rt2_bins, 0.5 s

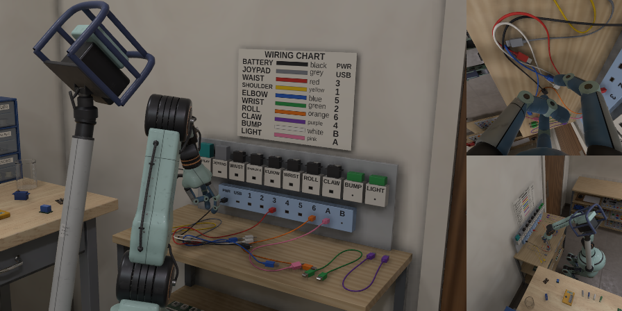R 423 135 112, 25 -16 -95, 81 -51 30, 38, tips 0 28 102, 23 13 146, -23 13 146. Base. Camera -942 -800 652, 83 51 -22, 53 -85 1

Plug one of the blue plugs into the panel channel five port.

0 114 47 125 115 110 43 187 128 128 128 128 128 128 128 128 128 128 128 128
